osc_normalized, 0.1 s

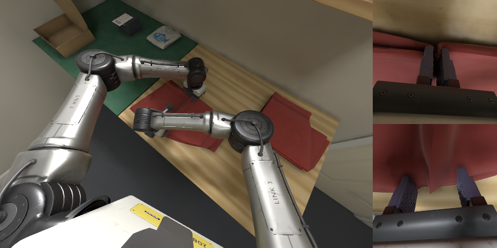R 334 217 22, 19 -2 -98, -11 -99 0, 64. L 558 144 36, 0 0 -100, -29 -96 0, 10. Base. Head 25 69. Camera 211 24 583, 33 15 -93, 42 -91 0

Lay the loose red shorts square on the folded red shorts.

[0.001, 0.000, -0.008, 0.000, 0.000, 0.000, -0.35, 0.000, 0.000, 0.000, 0.000, 0.000, 0.000, 0.89, 0.000, 0.000, 0.000, 0.000, 0.000]
